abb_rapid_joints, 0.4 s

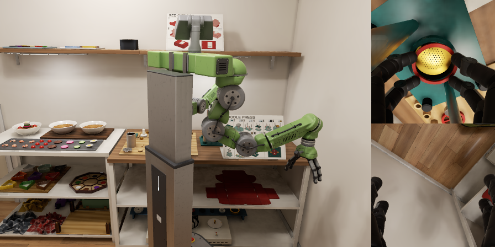R joints 37 -25 77 65 110 159 -17, 379 -423 926, 0 0 -100, 0 100 0, 126, tips 18 -74 147, 18 74 147, -18 74 147, -18 -74 147. L joints 22 14 63 32 126 140 130, 558 386 946, 0 0 -100, -90 -43 0, 43, tips 18 30 146, 18 -28 147, -18 -26 146, -18 30 147. Torso joints 714. Base. Camera -741 -979 1522, 57 77 -30, 81 -59 1
T_ROB_R: MoveAbsJ [37.3,-24.8,76.9,64.6,110.3,159.1,-17.0], vmax, fine, tool0;
T_ROB_R: g_MoveTo 126.1;
T_ROB_R: Set_thumb [18.4,-73.8,146.7];
T_ROB_R: Set_index [18.4,73.7,146.7];
T_ROB_R: Set_middle [-18.4,73.7,146.7];
T_ROB_R: Set_ring [-18.4,-73.7,146.7];
T_ROB_L: MoveAbsJ [21.5,13.7,63.0,32.1,126.1,139.7,129.9], vmax, fine, tool0;
T_ROB_L: g_MoveTo 42.6;
T_ROB_L: Set_thumb [18.4,30.1,146.1];
T_ROB_L: Set_index [18.4,-28.5,146.5];
T_ROB_L: Set_middle [-18.4,-25.7,146.2];
T_ROB_L: Set_ring [-18.4,30.3,146.7];
Set_torso [714.3];
Set_base [0.0,0.0,0.0];

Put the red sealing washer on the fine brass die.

T_ROB_L: MoveAbsJ [22.6,14.4,61.2,32.6,128.3,138.7,130.0], vmax, fine, tool0;
T_ROB_L: g_MoveTo 27.9;
T_ROB_L: Set_thumb [18.3,22.3,144.1];
T_ROB_L: Set_index [18.4,-15.0,142.8];
T_ROB_L: Set_middle [-18.4,-13.8,142.9];
T_ROB_L: Set_ring [-18.4,15.5,143.1];
Set_base [0.0,0.1,0.0];
